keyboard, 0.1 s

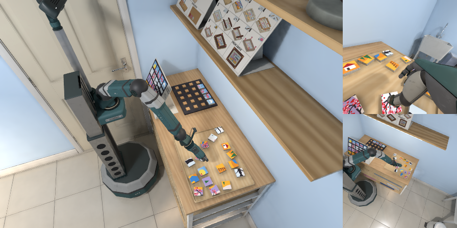R 135 1163 634, 34 91 21, 52 0 -85, 37, tips 15 11 124, 15 83 126, 6 44 74. Base. Camera 1227, -4 76 65, 100 6 0

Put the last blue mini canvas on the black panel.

> a2 f4 s20 e2 l1
